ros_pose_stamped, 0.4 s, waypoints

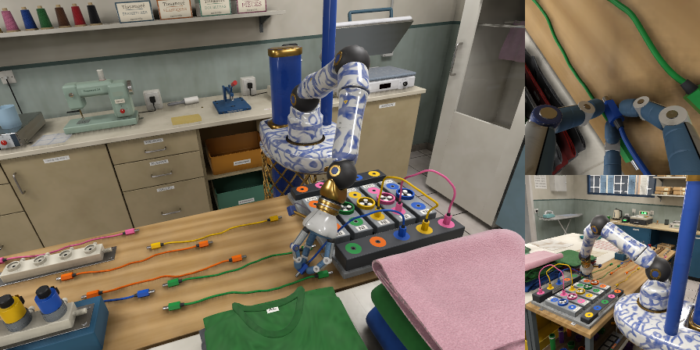R 629 -240 22, 29 -53 -80, -6 82 -56, 18, tips 0 -19 144, 15 8 144, -14 8 144. Base. Camera 1168 -464 612, -85 21 -48, 27 96 -7
pose: {position: {x: 0.6289, y: -0.2405, z: 0.0220}, orientation: {x: -0.071, y: 0.946, z: -0.288, w: 0.134}}
gripper: {position: 0.0182}
thumb: {thumb_x: 0.0000, thumb_y: -0.0185, thumb_z: 0.1445}
index: {index_x: 0.0149, index_y: 0.0083, index_z: 0.1442}
middle: {middle_x: -0.0136, middle_y: 0.0079, middle_z: 0.1443}
base: {forward: 0.0000, left: 0.0000, turn_left: 0.000}

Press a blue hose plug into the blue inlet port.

pose: {position: {x: 0.6290, y: -0.2384, z: 0.0194}, orientation: {x: -0.071, y: 0.946, z: -0.287, w: 0.132}}
gripper: {position: 0.0000}
thumb: {thumb_x: 0.0000, thumb_y: -0.0033, thumb_z: 0.1374}
index: {index_x: -0.0042, index_y: -0.0023, index_z: 0.1332}
middle: {middle_x: 0.0048, middle_y: -0.0026, middle_z: 0.1330}
base: {forward: 0.0000, left: -0.0001, turn_left: 0.000}
